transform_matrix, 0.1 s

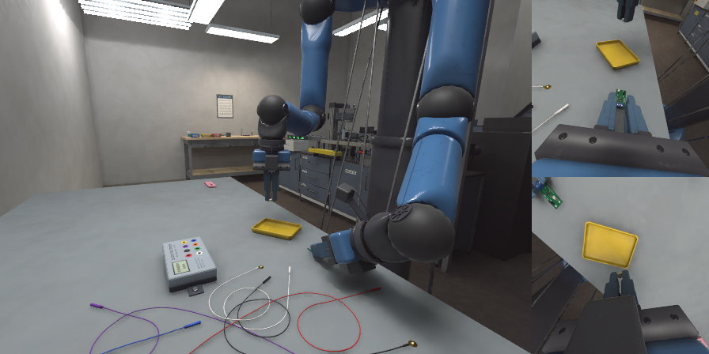R 368 -51 84, 0 -1 -100, 83 -55 1, 9. L 373 151 18, -9 -85 -52, -99 11 0, 19. Base. Camera 730 495 271, -52 -83 -20, -85 53 1
right matrix: 0.555 0.832 0.003 0.368 0.832 -0.555 -0.009 -0.051 -0.006 0.008 -1.000 0.084; gripper: 0.009
left matrix: -0.057 -0.994 -0.094 0.373 -0.513 0.110 -0.851 0.151 0.856 0.000 -0.516 0.018; gripper: 0.019
base: 0.000 0.000 0.000

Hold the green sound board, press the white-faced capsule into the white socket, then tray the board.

right matrix: 0.329 0.944 -0.003 0.371 0.944 -0.329 -0.005 0.001 -0.006 -0.001 -1.000 0.084; gripper: 0.000
left matrix: -0.057 -0.994 -0.094 0.372 -0.517 0.110 -0.849 0.151 0.854 0.000 -0.520 0.017; gripper: 0.000
